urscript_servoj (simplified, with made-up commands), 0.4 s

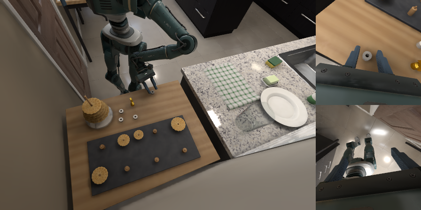R joints -15 134 55 138 -39 77 -110, 234 -169 364, 0 0 -100, 0 -100 0, 110. L joints 39 72 -98 132 6 -105 -35, 259 415 35, 30 71 -64, 92 -40 -1, 42. Torso joints 492. Base. Camera 709 637 758, -45 -17 -88, -47 88 7
right: servoj([-0.2620, 2.3323, 0.9576, 2.4138, -0.6807, 1.3525, -1.9214])
right: rq_move(0)
left: servoj([0.6855, 1.2562, -1.7170, 2.3107, 0.1128, -1.8362, -0.6152])
left: rq_move(158)
set_torso([0.492])
set_base([0.000, 0.000, 0.0000])

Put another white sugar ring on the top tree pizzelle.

left: servoj([0.6634, 1.2239, -1.7249, 2.2557, 0.0967, -1.8130, -0.5973])
left: rq_move(202)
set_base([0.000, 0.000, 0.0001])
